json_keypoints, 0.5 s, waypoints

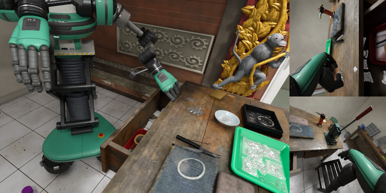R 576 17 266, 0 0 -100, 100 0 0, 96, tips 15 -12 123, 21 106 124, 4 106 125, -13 107 122, -28 104 102. L 465 458 72, -1 56 -83, -100 -5 -2, 10, tips 17 -29 105, 18 -64 107, 6 -44 74, -10 -40 66, -21 -39 59. Camera 1006 128 461, -79 29 -53, 29 95 8
{"right": {"points": [576.2, 16.8, 386.4, 518.1, 16.8, 266.4, 634.1, 16.9, 266.4], "thumb": [14.9, -12.0, 123.1], "index": [21.1, 105.6, 124.2], "middle": [3.9, 106.3, 125.3], "ring": [-12.6, 106.7, 121.6], "little": [-28.2, 104.3, 102.2]}, "left": {"points": [466.2, 390.3, 171.5, 449.6, 457.0, 72.0, 479.4, 458.4, 72.5], "thumb": [17.2, -29.0, 105.5], "index": [17.9, -63.8, 106.9], "middle": [6.1, -43.8, 73.7], "ring": [-9.6, -40.5, 65.7], "little": [-20.9, -38.8, 59.4]}}

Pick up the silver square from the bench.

{"right": {"points": [576.1, 16.4, 386.7, 518.1, 16.4, 266.7, 634.1, 16.4, 266.7]}, "left": {"points": [467.5, 392.2, 151.3, 449.9, 458.7, 51.6, 481.8, 460.2, 52.1], "thumb": [17.1, -28.4, 106.2], "index": [17.1, -65.8, 107.9], "middle": [6.0, -43.6, 73.5], "ring": [-9.7, -40.7, 66.1], "little": [-21.3, -38.6, 59.9]}}
